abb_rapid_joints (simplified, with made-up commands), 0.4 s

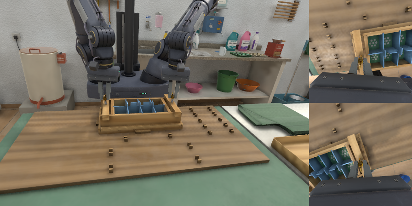R joints -24 25 -9 113 -20 50 44, 401 -131 132, 0 0 -100, -24 -97 0, 15. L joints 8 26 28 113 -38 57 29, 398 149 131, 0 0 -100, -24 -97 0, 15. Torso joints 539. Base. Camera 1114 -108 452, -87 22 -43, 21 98 7
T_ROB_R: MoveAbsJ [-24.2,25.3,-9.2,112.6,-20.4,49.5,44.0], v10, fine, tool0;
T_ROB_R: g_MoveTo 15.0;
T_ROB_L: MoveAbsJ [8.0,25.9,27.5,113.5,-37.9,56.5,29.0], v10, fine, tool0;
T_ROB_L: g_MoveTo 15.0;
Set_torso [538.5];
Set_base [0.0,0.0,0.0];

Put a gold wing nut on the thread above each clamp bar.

T_ROB_R: MoveAbsJ [-24.2,26.2,-9.4,113.3,-20.7,47.9,44.4], v30, fine, tool0;
T_ROB_R: g_MoveTo 0.5;
T_ROB_L: MoveAbsJ [8.1,26.8,26.8,113.9,-38.8,55.3,29.4], v20, fine, tool0;
T_ROB_L: g_MoveTo 0.0;
Set_base [0.0,0.1,0.0];
